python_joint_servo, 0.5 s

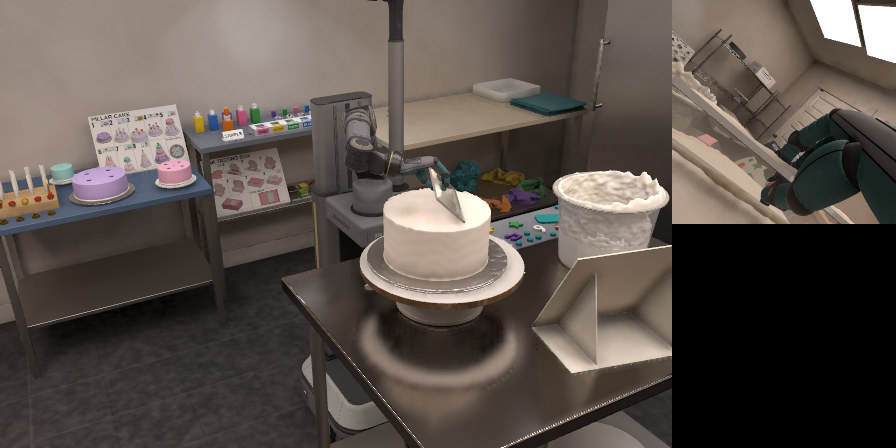R joints 41 38 18 58 66 81 -90, 588 -84 319, 34 53 -78, 47 62 63, 0, tips 9 26 105, 18 37 100, 3 40 101. Torso joints 563. Base. Camera 1791 -907 895, -83 37 -42, 42 90 -4
arm.servo_j([0.714, 0.665, 0.306, 1.013, 1.146, 1.406, -1.575])
arm.gripper.move(0.000)
arm.move_thumb(0.009, 0.026, 0.105)
arm.move_index(0.018, 0.037, 0.100)
arm.move_middle(0.003, 0.040, 0.101)
torso.move(0.563)
base.move(0.000, 0.000, 0.000)

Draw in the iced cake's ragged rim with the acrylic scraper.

arm.servo_j([0.640, 0.345, 0.337, 1.406, 1.164, 1.153, -1.566])
arm.move_thumb(0.011, 0.041, 0.101)
arm.move_index(0.016, 0.030, 0.096)
arm.move_middle(0.004, 0.035, 0.098)
